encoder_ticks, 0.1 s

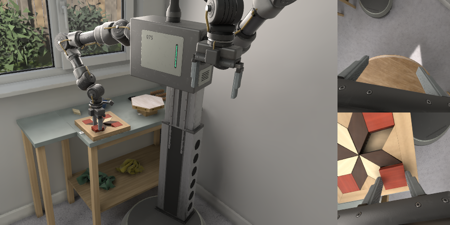R joints 34 77 -114 126 -15 -46 124, 125 -418 58, 0 0 -100, 30 95 0, 51. L joints -25 143 36 99 -79 45 131, 466 404 603, 0 0 -100, 0 100 0, 110. Torso joints 895. Base. Camera 1190 710 892, -77 -47 -43, -55 83 6
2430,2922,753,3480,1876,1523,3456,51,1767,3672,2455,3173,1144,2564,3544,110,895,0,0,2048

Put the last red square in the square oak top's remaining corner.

2425,2915,753,3470,1883,1526,3459,42,1767,3672,2455,3173,1144,2564,3544,110,895,0,0,2048
